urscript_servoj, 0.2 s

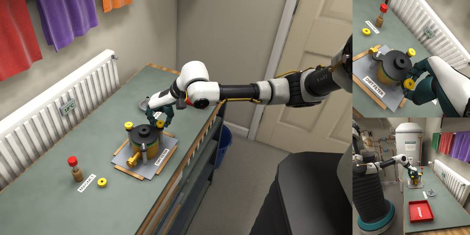R joints -9 44 111 27 -63 27, 420 -420 129, 0 0 -100, 99 -16 0, 20, tips 16 29 124, 24 64 125, 6 65 125, -10 40 65, -21 39 58. Torso joints 447. Base. Camera 336 234 756, 3 -74 -67, -100 -6 2
servoj([-0.1567, 0.7647, 1.9309, 0.4766, -1.0911, 0.4661])
rq_move(201)
set_thumb([0.016, 0.029, 0.124])
set_index([0.024, 0.064, 0.125])
set_middle([0.006, 0.065, 0.125])
set_ring([-0.010, 0.040, 0.065])
set_little([-0.021, 0.039, 0.058])
set_torso([0.447])
set_base([0.000, 0.000, 0.0000])

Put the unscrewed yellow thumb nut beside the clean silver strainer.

servoj([-0.1684, 0.9190, 1.8815, 0.8680, -0.9507, 0.0437])
rq_move(243)
set_thumb([0.017, 0.048, 0.118])
set_index([0.023, 0.054, 0.123])
set_middle([0.006, 0.055, 0.121])
set_ring([-0.010, 0.040, 0.062])
set_little([-0.020, 0.039, 0.056])
